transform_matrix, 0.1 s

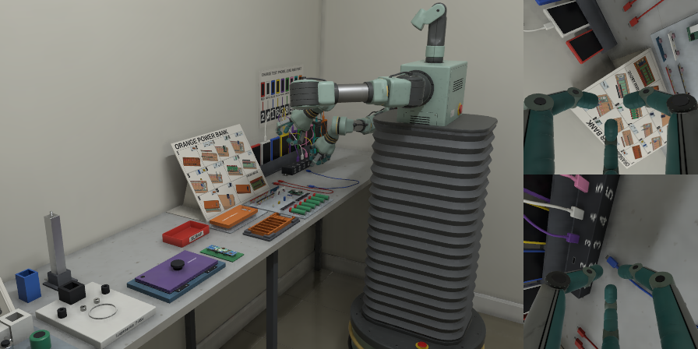R 546 -96 57, 58 -18 -80, -76 23 -60, 24, tips 0 -20 147, 17 10 146, -17 10 146. L 527 217 238, 73 0 -68, -68 0 -73, 36, tips 0 26 132, 22 -13 133, -23 -13 132. Base. Camera -471 1924 679, 52 -80 -29, -84 -54 0
right matrix: -0.296 -0.762 0.576 0.546 -0.955 0.235 -0.180 -0.096 0.002 -0.603 -0.798 0.057; gripper: 0.024; thumb: 0.000 -0.020 0.147; index: 0.017 0.010 0.146; middle: -0.017 0.010 0.146
left matrix: -0.002 -0.683 0.731 0.527 -1.000 -0.001 -0.004 0.217 0.004 -0.731 -0.683 0.238; gripper: 0.036; thumb: 0.000 0.026 0.132; index: 0.022 -0.013 0.133; middle: -0.023 -0.013 0.132
base: 0.000 0.000 0.000

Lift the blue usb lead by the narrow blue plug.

right matrix: -0.324 -0.755 0.570 0.570 -0.946 0.263 -0.189 -0.102 -0.007 -0.601 -0.799 0.033; index: 0.018 0.010 0.146; middle: -0.017 0.010 0.147
left matrix: -0.002 -0.683 0.730 0.527 -1.000 -0.001 -0.004 0.217 0.003 -0.730 -0.683 0.238; index: 0.023 -0.013 0.132
